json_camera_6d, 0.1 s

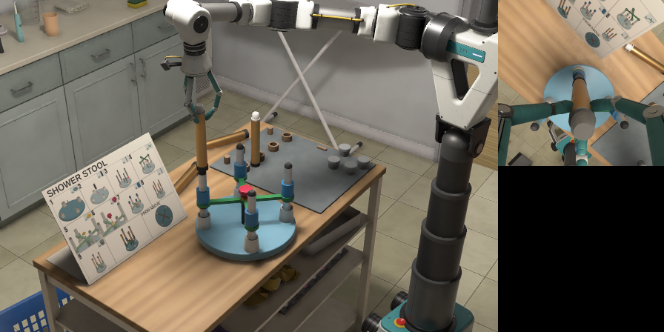R -139 -137 2013, 2 83 56, 39 -52 76, 23, tips 0 -17 197, 16 10 198, -15 10 198. Base. Camera 1383, 0 -84 -54
{"arm": {"position": [-0.139, -0.137, 2.013], "rotation": [-0.923, -0.199, 0.330, 0.385, -0.524, 0.759], "gripper": 0.023, "thumb": [0.000, -0.017, 0.197], "index": [0.016, 0.010, 0.198], "middle": [-0.015, 0.010, 0.198]}, "base": [0.000, 0.000, 0.000]}

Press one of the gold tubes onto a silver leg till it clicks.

{"arm": {"position": [-0.140, -0.130, 2.018], "rotation": [-0.923, -0.201, 0.328, 0.385, -0.527, 0.758], "gripper": 0.052, "thumb": [0.000, 0.018, 0.183], "index": [-0.034, -0.019, 0.167], "middle": [0.034, -0.019, 0.166]}, "base": [0.000, 0.000, 0.000]}
